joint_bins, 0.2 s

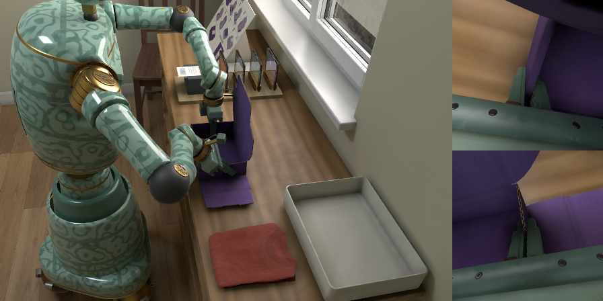R joints 70 64 -98 135 31 -90 123, 466 -260 29, 73 -7 -68, -10 -100 0, 2. L joints 101 1 -109 87 114 -85 106, 459 -48 33, 0 1 -100, -8 -100 -1, 9. Torso joints 234. Base. Camera 143 -1186 931, 24 73 -64, 96 -27 4

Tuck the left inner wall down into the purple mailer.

128 128 128 128 128 128 128 0 128 128 128 129 127 128 128 15 128 128 128 128
